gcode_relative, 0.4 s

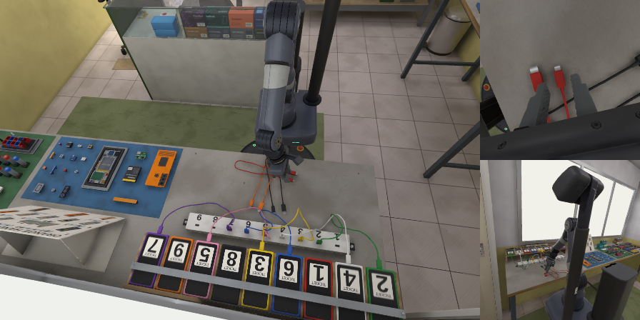R 400 53 35, 4 34 -94, 99 -12 0, 31. Base. Camera 890 9 908, -52 -14 -84, -14 99 -8

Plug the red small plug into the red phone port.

G91 G1 X-0.5 Y-0.3 Z-2.6 A0.0 B0.0 C-0.5 S30.6
